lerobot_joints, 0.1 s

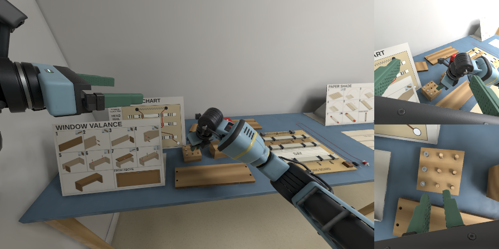R joints 77 20 -50 90 -131 95 28, 582 -92 112, 31 17 -94, 39 -92 -4, 21. L joints 88 40 -27 133 -114 79 28, 446 110 450, 69 -67 -29, -71 -69 -10, 110. Torso joints 468. Base. Camera 161 -9 545, 82 -8 -57, -10 -99 0
{"right_j1.pos": 76.8, "right_j2.pos": 19.6, "right_j3.pos": -50.4, "right_j4.pos": 90.3, "right_j5.pos": -130.7, "right_j6.pos": 95.1, "right_j7.pos": 28.4, "right_grip.pos": 19, "left_j1.pos": 88.1, "left_j2.pos": 39.5, "left_j3.pos": -26.8, "left_j4.pos": 133.4, "left_j5.pos": -113.7, "left_j6.pos": 78.6, "left_j7.pos": 28.2, "left_grip.pos": 100, "t1.pos": 468.2, "forward.pos": 0.0, "left.pos": 0.0, "turn_left.pos": 0.0}

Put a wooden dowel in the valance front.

{"right_j1.pos": 78.3, "right_j2.pos": 15.3, "right_j3.pos": -52.9, "right_j4.pos": 82.2, "right_j5.pos": -133.3, "right_j6.pos": 94.9, "right_j7.pos": 29.7, "right_grip.pos": 19, "left_j1.pos": 88.1, "left_j2.pos": 39.5, "left_j3.pos": -26.9, "left_j4.pos": 133.4, "left_j5.pos": -113.8, "left_j6.pos": 78.6, "left_j7.pos": 28.2, "left_grip.pos": 100, "t1.pos": 468.2, "forward.pos": -0.1, "left.pos": 0.0, "turn_left.pos": 0.0}
